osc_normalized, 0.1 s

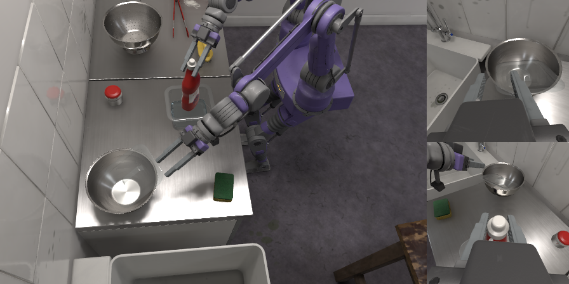R 463 285 281, 47 67 -57, 82 -57 0, 30. L 553 575 198, 76 40 -51, 47 -88 0, 42. Camera 530 1030 1129, -12 -49 -86, -99 10 8

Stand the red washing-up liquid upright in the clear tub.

[-0.003, -0.002, -0.096, 0.000, 0.000, 0.000, 0.99, 0.000, 0.000, 0.000, 0.000, 0.000, 0.000, -0.04]
